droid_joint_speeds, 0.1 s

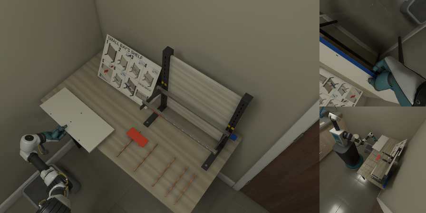R joints 32 16 61 -41 -90 -88, 457 -548 24, -14 -99 3, -1 -3 -100, 6, tips 16 38 123, 20 59 125, 4 59 124, -12 59 121, -28 58 109. Torso joints 278. Base. Camera -360 -256 1410, 27 -44 -86, -84 -54 2

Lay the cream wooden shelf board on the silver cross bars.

[-0.02, 0.04, 0.29, 0.03, -0.16, -0.17, 1.00, 0.000, 0.000, 0.000, 0.000, 0.000, 0.000, 0.000, 0.000, 0.000, 0.000, 0.000, 0.000, 0.000, 0.000, 0.000, 0.000, 0.000, 0.000, 0.00]
